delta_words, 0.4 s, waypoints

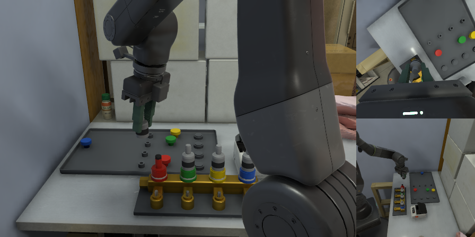R -86 298 671, -17 98 10, 53 0 85, 28. Base. Camera 1228, 0 39 92, 100 1 0

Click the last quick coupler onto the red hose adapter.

R right 38 down 32 near 19 tipaway 0 close 27 B500500500
